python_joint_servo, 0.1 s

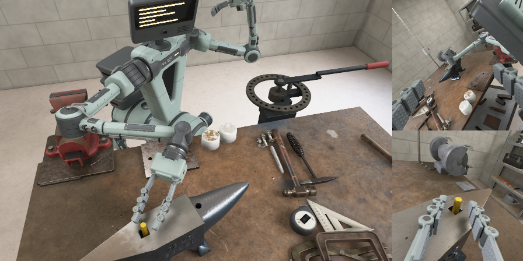R joints 133 76 -129 103 -155 102 -88, 527 -661 175, 19 -95 -26, -98 -20 1, 40. L joints 64 36 9 125 -58 81 -12, 325 112 375, 6 -100 -7, -94 -4 -34, 116. Torso joints 287. Camera 802 -882 782, -38 61 -69, 85 53 0
right.servo_j([2.323, 1.320, -2.243, 1.801, -2.700, 1.789, -1.542])
right.gripper.move(0.040)
left.servo_j([1.113, 0.630, 0.163, 2.186, -1.015, 1.413, -0.202])
left.gripper.move(0.116)
torso.move(0.287)

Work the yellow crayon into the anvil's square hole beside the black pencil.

right.servo_j([2.342, 1.302, -2.220, 1.824, -2.680, 1.837, -1.562])
left.servo_j([1.112, 0.630, 0.163, 2.186, -1.015, 1.413, -0.202])
